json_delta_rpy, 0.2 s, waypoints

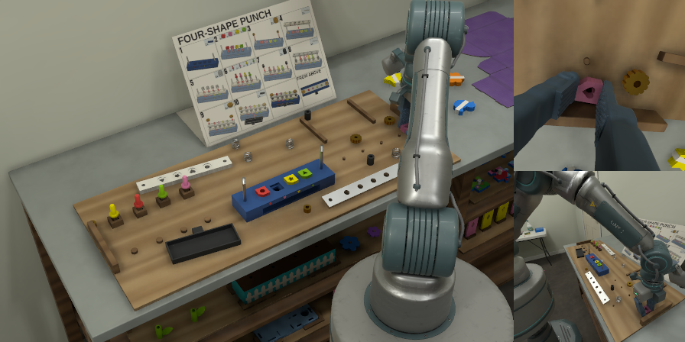R 469 -501 24, 12 -4 -99, 96 -26 13, 25. Base. Camera -482 761 1174, 60 -47 -65, -64 -77 -4

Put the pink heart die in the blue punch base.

{"arm": {"position": {"x": 0.2, "y": -0.4, "z": 12.1}, "grip": 0.00}, "base": {"forward": 0.1, "left": 0.0, "turn_left": 0.0}}
